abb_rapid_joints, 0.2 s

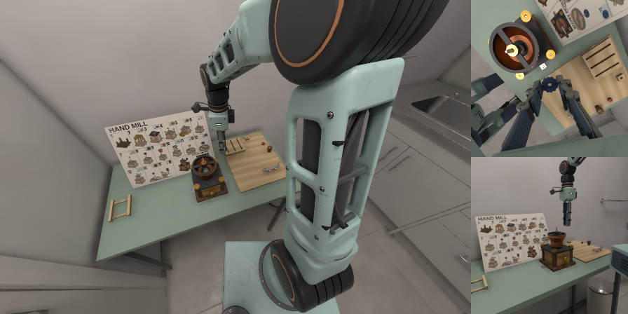R joints -19 18 7 106 -3 56 -63, 444 188 223, 1 -1 -100, 100 1 1, 30. Torso joints 379. Base. Camera -3 135 690, 64 0 -77, 0 -100 0
MoveAbsJ [-18.7,17.6,7.3,105.8,-3.4,56.4,-63.1], vmax, fine, tool0;
g_MoveTo 30.1;
Set_torso [378.7];
Set_base [0.0,0.0,0.0];

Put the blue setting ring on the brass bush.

MoveAbsJ [-23.1,15.3,9.3,105.0,-3.2,59.8,-57.0], vmax, fine, tool0;
g_MoveTo 0.0;
Set_base [-0.1,0.1,0.0];
